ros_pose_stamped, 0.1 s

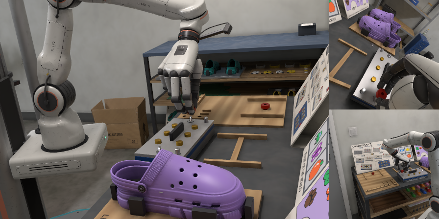R 522 -191 893, 2 0 -100, -48 -88 -1, 19, tips 22 48 176, 34 89 177, 9 87 177, -15 61 79, -31 59 72. Base. Camera 481 -1199 1224, -3 95 -31, 99 0 -11
pose: {position: {x: 0.5223, y: -0.1914, z: 0.8925}, orientation: {x: -0.968, y: 0.249, z: -0.009, w: 0.001}}
gripper: {position: 0.0190}
thumb: {thumb_x: 0.0221, thumb_y: 0.0479, thumb_z: 0.1757}
index: {index_x: 0.0339, index_y: 0.0890, index_z: 0.1775}
middle: {middle_x: 0.0090, middle_y: 0.0874, middle_z: 0.1772}
ring: {ring_x: -0.0147, ring_y: 0.0606, ring_z: 0.0793}
little: {little_x: -0.0312, little_y: 0.0592, little_z: 0.0722}
base: {forward: 0.0000, left: 0.0000, turn_left: 0.000}

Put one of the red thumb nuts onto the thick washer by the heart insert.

pose: {position: {x: 0.5199, y: -0.1920, z: 0.8865}, orientation: {x: -0.967, y: 0.256, z: -0.002, w: 0.000}}
gripper: {position: 0.0041}
thumb: {thumb_x: 0.0231, thumb_y: 0.0699, thumb_z: 0.1687}
index: {index_x: 0.0315, index_y: 0.0759, index_z: 0.1733}
middle: {middle_x: 0.0087, middle_y: 0.0762, middle_z: 0.1729}
ring: {ring_x: -0.0146, ring_y: 0.0608, ring_z: 0.0791}
little: {little_x: -0.0302, little_y: 0.0586, little_z: 0.0727}
base: {forward: 0.0000, left: -0.0002, turn_left: 0.000}
